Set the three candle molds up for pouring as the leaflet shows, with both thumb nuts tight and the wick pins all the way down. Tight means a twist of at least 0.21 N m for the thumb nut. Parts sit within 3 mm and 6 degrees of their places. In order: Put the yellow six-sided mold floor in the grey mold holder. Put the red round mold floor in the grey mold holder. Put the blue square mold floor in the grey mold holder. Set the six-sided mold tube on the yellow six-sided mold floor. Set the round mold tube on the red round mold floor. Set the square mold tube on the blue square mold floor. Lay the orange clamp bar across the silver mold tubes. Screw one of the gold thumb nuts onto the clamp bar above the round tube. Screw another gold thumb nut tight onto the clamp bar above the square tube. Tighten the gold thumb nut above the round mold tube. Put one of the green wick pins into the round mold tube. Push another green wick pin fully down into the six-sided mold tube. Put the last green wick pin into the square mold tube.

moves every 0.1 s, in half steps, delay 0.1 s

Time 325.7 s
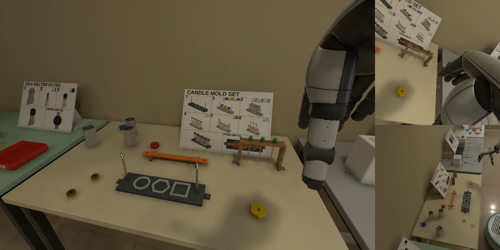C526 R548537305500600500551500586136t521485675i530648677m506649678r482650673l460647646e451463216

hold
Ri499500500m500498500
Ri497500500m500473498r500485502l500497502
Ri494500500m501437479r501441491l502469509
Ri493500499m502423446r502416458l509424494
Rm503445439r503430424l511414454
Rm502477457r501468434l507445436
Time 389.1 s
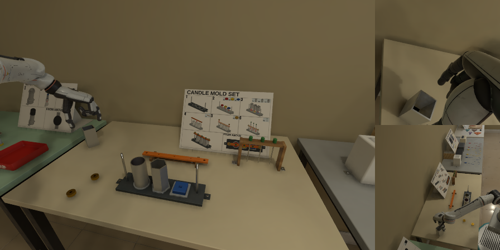C526 R372591444501600500576499565067t521506677i521627678m509561605r486558594l469556585e392519324

R502496496
hold
R501502498t500503500i500499500
R501518498t500508500i500493500
R504534497t500512500i500490500
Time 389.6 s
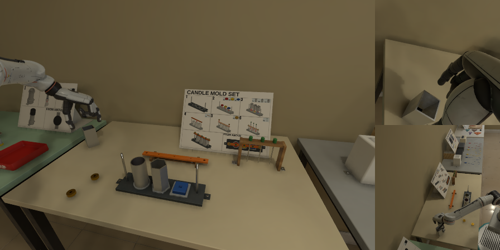C526 R372592444501600500575499566065t521507677i521626678m509561605r486558594l469556585e393519324

R504538497t500511500i500490500
R501530498t500510500i500489500
R501520498t500510500i500489500
R502510496t500509500i500488500
Rt500509500i500487500
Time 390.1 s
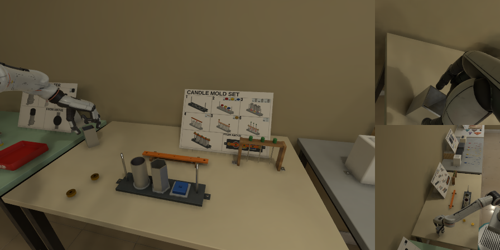C526 R372600444501600500575499566040t521524677i521608678m509561605r486558594l469556585e392520325

Rt500509500i500494500
Rt500508500i500494500
Rt501507498i502489497m500500499r500500499l501500499
Rt502519495i503475493m500500496r500500496l501500496
Rt503530491i505465489m500499495
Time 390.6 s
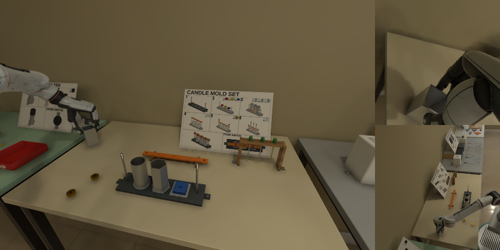C526 R372601444501600500575499566029t521530677i522600678m509561605r486558593l470556584e392520325

Rt503534491m500500495r500500496l501501496
Rt503535490i505467489m500500495r500500496l501501496
Ri505466489m500500495r500500496
Rm500500496r500501496l500501497
Rm500500496r500501496l500501497
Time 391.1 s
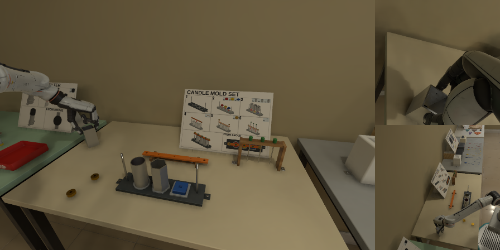C526 R372601444501600500575499566027t521531676i523598678m509561596r486557586l470557578e392520325

R499494497m500500496r499501496l500501497
hold
Rt503533491i503467489m500501497r499501497l500501497
R502496496
hold
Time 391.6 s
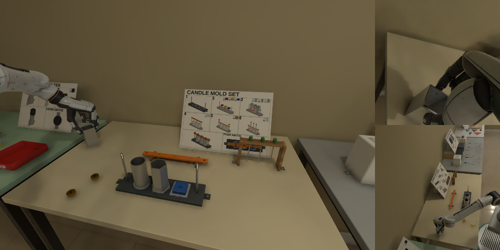C526 R372600444501600500575499566028t521531676i522598678m509562591r486559581l469559573e392519325

R504486497500498500500t503531492i504469491m500502498r500502499
R509466495t503530492i504470491r500502499
R528450489500496500500t503529492r500502499
R555446483500492500500t503528493i505471492
R579452474500490500500t502527493i505472492
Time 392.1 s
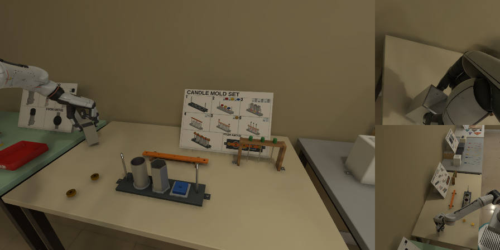C526 R376593443501600500573499568029t522531676i521598678m509564589r486561580l469559572e396515320

R594460468500490500500
R597468465500490500500
R597472465500490500500t502529492i504470491
R598474463500490500500
R601478462500488500500t502531492i504469491
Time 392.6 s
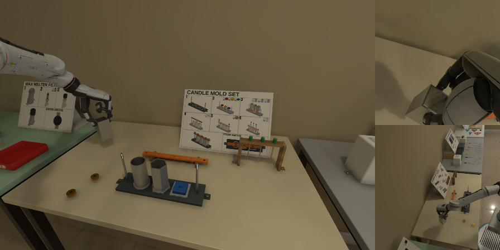C526 R402584434500600500566500575029t522531676i522598678m509564588r486561580l469559572e410503305

R600480460500488500500
R598482459500490500500
R596484458499490497500
R600486455499490497500t502530492i505470491
R599488453500490500500
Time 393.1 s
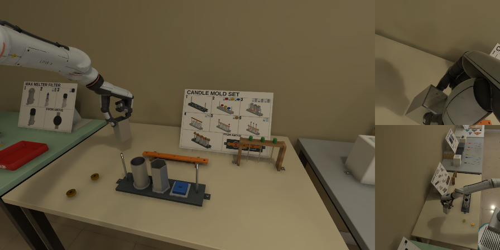C526 R429580423500600500557500582029t522531676i521598678m509564588r486561580l469559572e418498290

R597490452500490500500t501529493i504471491
R595492451501490498500
R594494448501490498500t502530492i504469490
R594496444500490500500
R593498441498490499500
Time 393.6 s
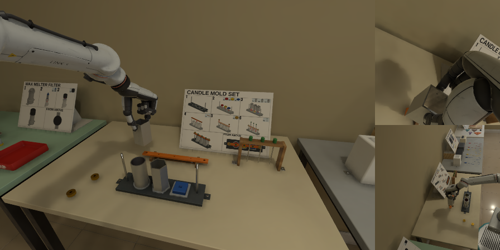C526 R455579410500600500548500588029t521531676i522598678m509564588r486561580l469559572e420496278

R592500440499490497500
R586504438499488497500t503532491i504468490
R582506433500488500500
R579510425498490499500
R573514420499490497500
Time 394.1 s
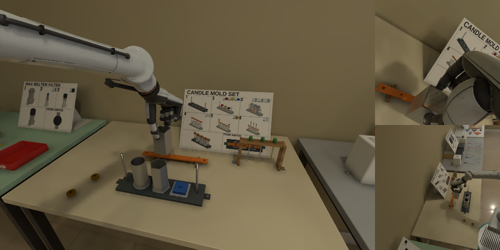C526 R479581393500600500538500592029t521531676i523598678m509564588r486561580l469559572e419496272

R564520415498488499500
R549526413498488499500
R534530408498490499500
R517530415498492499500
R504526433498492499500
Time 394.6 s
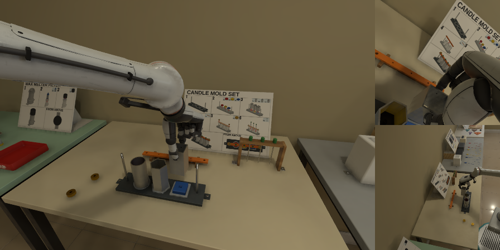C526 R493588369500600501529499596029t521531676i523598678m509564588r486561580l469559572e414496267

R497518456
R497508483
hold
hold
hold
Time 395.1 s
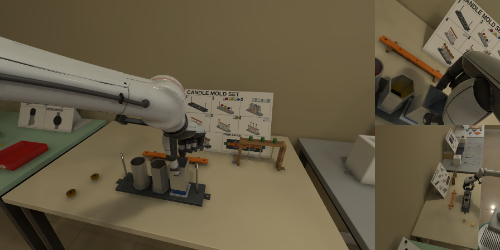C526 R493591361501600500526500597029t521531676i523598678m509564588r486561580l469559572e413496265

hold
hold
R498500499
hold
hold
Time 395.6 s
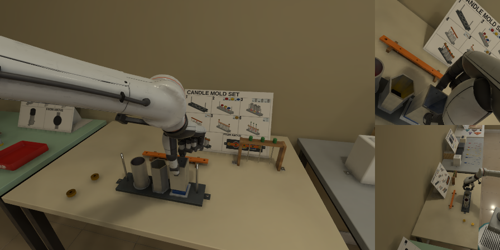C526 R493591361501600500526500597029t521531676i523598678m509564588r486561580l469559572e413496265

R500498500
R500498500500498500500t504531492
R500500500
R501504498
R501508498
R498508499
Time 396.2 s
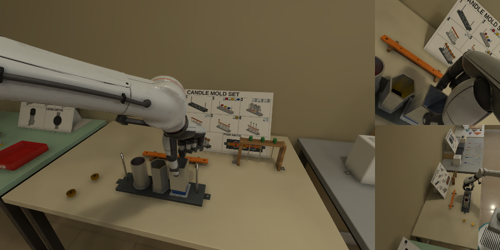C526 R493593361501600500525500597029t522531676i523598678m509564588r486561580l469559572e413496266

R498510499502498501500i503469491
R500512500
R501516498500500500500
R501512498t503530492i505470491
R500506500t503528493i505471492
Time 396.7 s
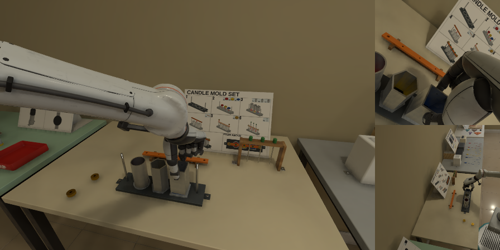C526 R493596361500600500525500597029t523531676i521598678m509564588r486561580l469559572e414496267

Rt502527493i504472492
hold
R499498497
hold
Rt501520496i503479495
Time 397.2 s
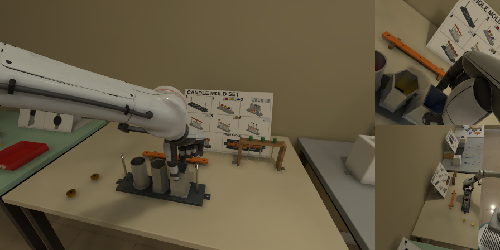C526 R493597361501600500524500597029t523531676i521599678m509564588r486561580l469559572e414496267

R500500500t500507499i501493499
Rt500499500i500501500
Rt500499500i500501500
R499500497t500498500i500501500
Rt500498500i500502500
R501498498t500495500i500506500m500499503r500499502l500499502
R500484500t500494500i501510500m500499508r500496505
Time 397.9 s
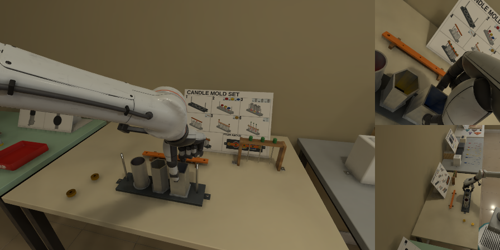C526 R492597361501600500525500597034t522528676i520602678m509564589r486561580l469559572e414496267

R500466500t499496500i501508500m500499508r500497509l501497507
R498450499i500503500m500500509r500499506l501498505
R499446497m499500508r500500504l501497505
R501450498i500499500m499499507r500500503l501498504
R500462500
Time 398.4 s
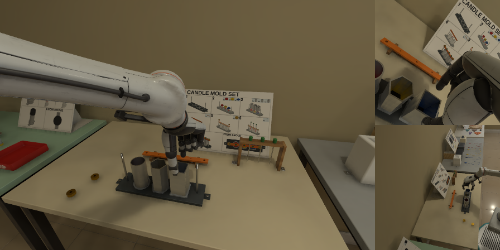C526 R493586361501600500525499597042t521523676i521610678m509563602r486557588l470555580e411496264

R500478500m500500502r500500503
Rr500500503l500501502
Rm500500501r500500503
hold
Rl500501501
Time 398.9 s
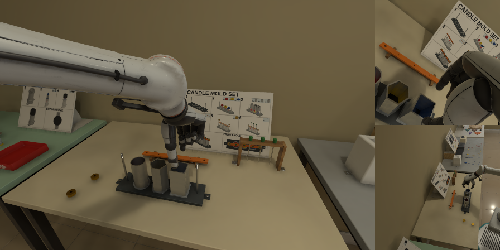C526 R493582361501600500525500597042t521523676i521610678m508562605r486557594l470555584e411496264

Rt500496501i501506501m500500506
Rt500485502i502513501m499503527
Rt500475502i505528501m498532559
Rt500472499i511531498m500576563
Rt500477497i507518499m499573541
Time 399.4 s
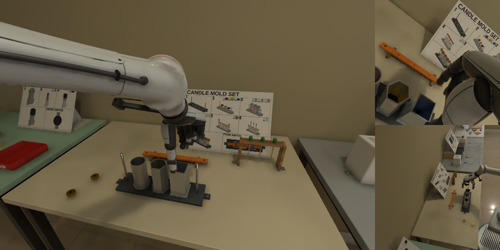C526 R493582361501600500525500597097t521498678i527639679m507593666r486557594l469556584e411496264

Ri507510498m502553512
Rt500494498m502522500
Ri502503499
R500496500t500503501i500496500m501497499
R497486512t500509501i500490501m500489500
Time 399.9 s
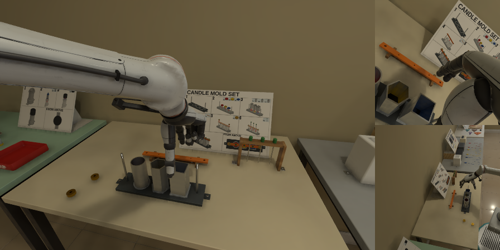C526 R493582361501600500525500597136t521485675i534647677m509647678r486557594l469556584e411496264

R493476528t500515501i500486501m500488500
R490482553t500513500i500487500m500488500
R485496575500498500500t500511500i500489500m500488500
R482512587t500512500i500489500m500488500
R480524591t500514500i500488500m500488500
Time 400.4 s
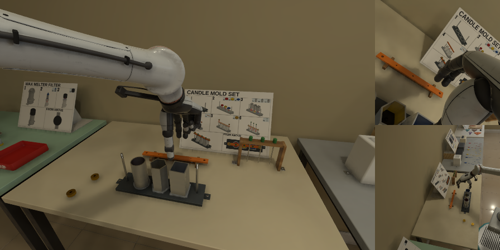C526 R489580378500600499524501597100t521505677i533626678m509626678r486557594l469556584e418496270

R482534587t500512500i500489500m500488500
R482542582t500511500i500489500m500488500
R483554576503498499500t500510500i500488500m500488500
R486564569t500510500i500488500m500488500
R490572557t500509500i500490500m500490500
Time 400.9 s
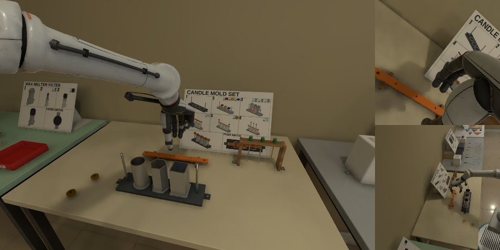C526 R485593400500600498523502597062t521523677i533607678m509607678r486557594l469556584e428498285

R491574542t500508500m500495500
R493568523504500500500t500501500
R497552510t501512498i499492499m500493498r500500497l501500498
R500526500t500502500i500499500m500499500r500499500l501500500
Rt500508499i500497499m500496499r500500499l501500499
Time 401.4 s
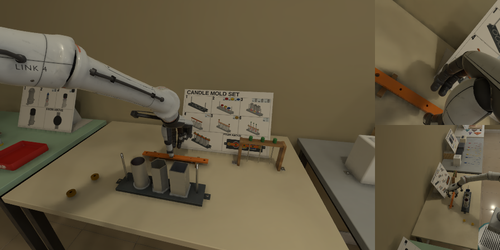C526 R484609407500600499522501597041t522536676i533597678m509598677r486557592l470556583e433500294

Rt499496501i501504500m500503501r500500502l500500502
Rl500500501
R501502498t500500501i500499501m500499501
R501516498t500505500i500496500m500496500
R499530497m500495500
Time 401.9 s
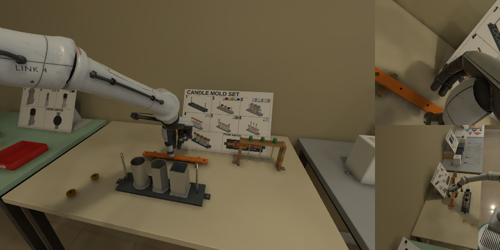C526 R484610407500600500523500597041t521535677i534598678m509598678r486557594l470556585e433500294

R499534497t500505500i500495500m500495500
R499526497t500504500m500495500
R501516498t500504500i500496500m500495500
R501506498t500504500i500495500m500495500
R499502497t500504500i500495500m500495500
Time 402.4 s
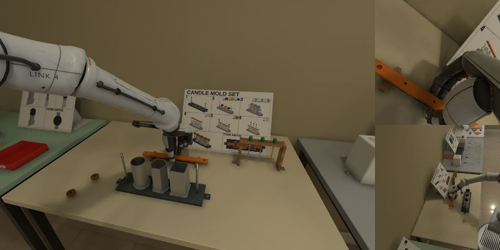C526 R484617407500600499523500597028t522542677i534592678m509590678r486557594l470556585e434501297

Rt500504500i500495500m500495500
Rt500504500i500495500m500499500
Rt499500500i500495500m500501500
Rt500504499i500498499m500497499r500500499
Rt501514496i499494497m500493497r500500496l500500497
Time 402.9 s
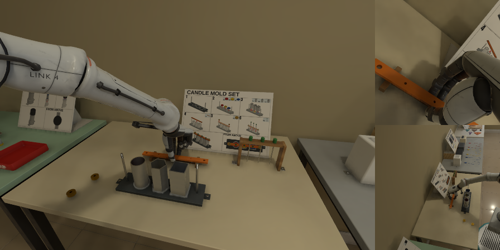C526 R484617407500600500523500597022t521544677i534586678m509588678r486557594l470556585e434501297

Rt502523493i498491497m499489496l501500496
Rt502525491i498489496m499489495r500500496l501501496
Rt502524492m499488495r500500496l501501496
Ri498488496r500500496
R501496498r500501496l500501497
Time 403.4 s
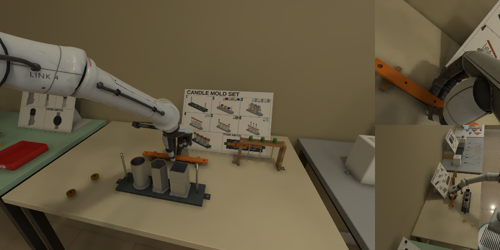C526 R484617407500600500523500597018t521547676i534586678m509586677r486557587l470557579e434501297

Rr500501496l500501497
hold
Rr499501496l500501497
hold
hold
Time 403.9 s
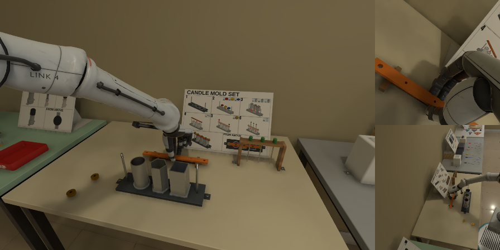C526 R484617407500600500523500597018t521547676i533586678m509586677r486558582l469558574e434501297

R499474497r500502498l500501498
R498450495
R496428480
R493422463500498500500r499502499
R490418448
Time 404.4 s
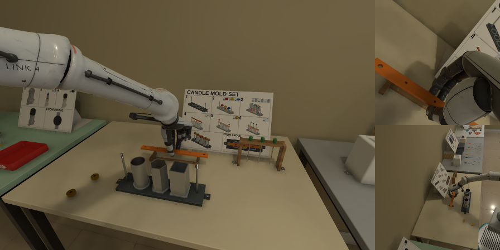C526 R483604403501600500522499597018t521547676i533586678m509586677r486560580l469559572e430498289

R484424437
R482432427
R483438421
R482444418
R481452415
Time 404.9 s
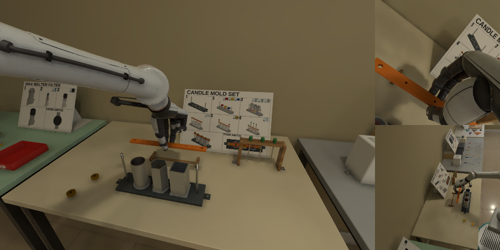C526 R479586383501600501522498597018t521547676i533586678m509586677r485561580l469559572e417496268

R481464417
R482478422
R488498443
R493514463
R497514483
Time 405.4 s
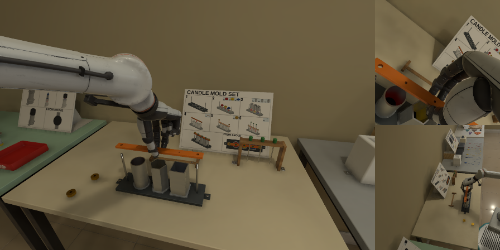C526 R474582366501600501522499598018t521547676i533586678m509586677r485561580l469559572e405498255

R498504495497498501500
hold
hold
hold
hold
hold
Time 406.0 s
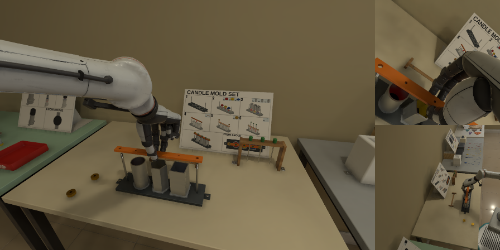C526 R474583365501600500521500598018t521547676i533586678m509586677r485561580l469559572e406497256

R500500500
hold
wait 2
R501502498
R501508498
R500510500
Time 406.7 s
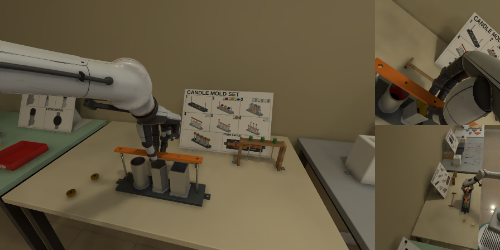C526 R474584365500600500521500598018t521547676i533586678m509586677r485561580l469559572e406497256

R500508500
R501508498
R501508498
R500508500
R500508500
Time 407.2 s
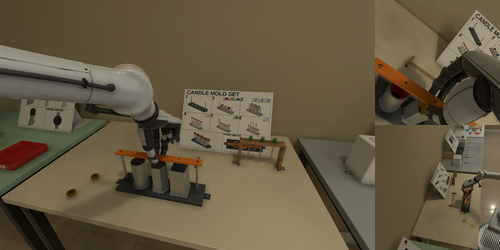C526 R474587365500600500521500598018t521547676i533586678m509586677r485561580l469559572e406497257

hold
R501500498
hold
hold
R500510500
R500520500
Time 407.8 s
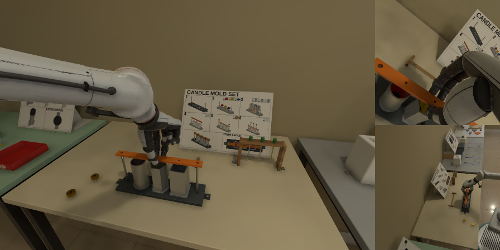C526 R474588365501600500521500598018t521547676i533586678m509586677r485561580l469559572e407497257

R500516500
R499504497
hold
hold
Rt501517495i499491497m500491497
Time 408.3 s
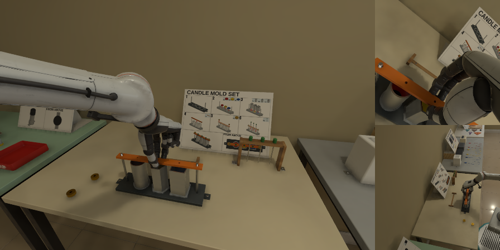C526 R474590365501600500521500598018t521547676i533586678m509586677r485561580l469559572e407497257

R500500500t500506499i500497499m500497499
Rt500499500i500501500m500501500
Rt500499500i500501500
Rt500498500i500502500m500502500
Rt500498500i500502500m500502500
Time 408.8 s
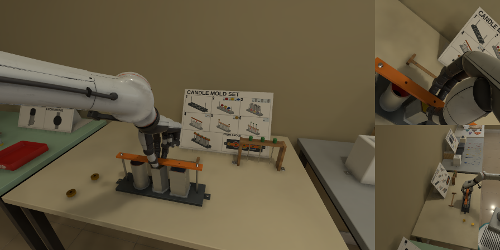C526 R474590366500600500521500598022t521545676i534588678m509588678r485561580l469559572e407497257

Rt500494500i500506500m500506500r500499502l500499502
Rt500491500i500506500m500506500r500500505
Rt500492500m500505500r500499506l501497507
Rt500497500i500503500m500503500r501495507l501499504
R500496500t500498500i500503500m500504500r501496506l501498507
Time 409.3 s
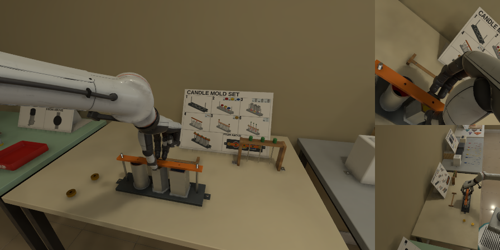C526 R474590365500600500521500598037t521536676i534595678m509595678r486559586l469557578e407497257

R498478499t500494500i500508500m500510500r500498506l501499506
R491460500t500492500i500509500m500510500r500501505
R466452506m500506500r500500503
R438456512r500500502l500500501
R414470516
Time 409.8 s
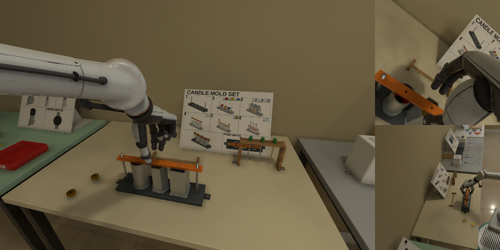C526 R467581367501600500521500598055t521529676i534605678m509605678r486557593l470556584e404498251

R403484517
R395496520499500502500
R396504521
R396514521
R397520519
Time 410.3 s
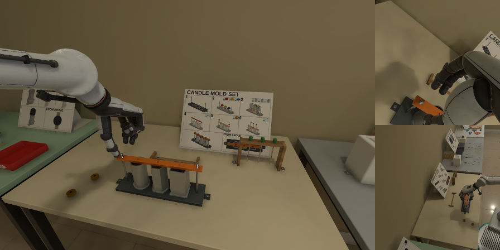C526 R439581373502600499522500598055t521528676i534605678m509605678r486557594l469556584e410501241

R402532519
R404544518501500503500
R412556517
R420566514
R436578513
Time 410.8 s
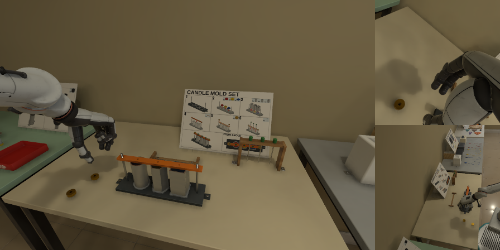C526 R414593378502600500522500598055t521528676i534605678m509605678r486557594l469556584e420499246

R453586510
R473578505
R488560501
R498532499
R503510499
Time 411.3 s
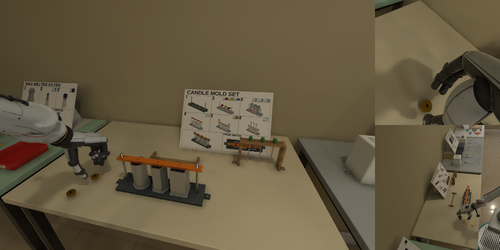C526 R406611380501600499521500598055t521528676i534605678m509605678r486557594l469556584e420496257

hold
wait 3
R503500499
hold
R504500497
hold
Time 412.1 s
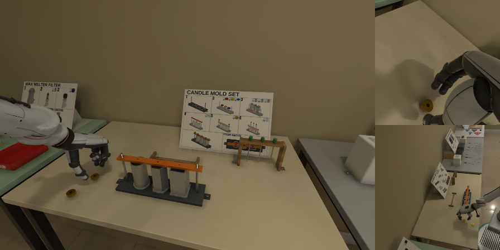C526 R406611380500600500521500598055t521528676i534605678m509605678r486557594l469556584e420496257

R503498499
hold
R500508500t500505500i500496500m500495500
R500526500
R501534498i500496500m500495500
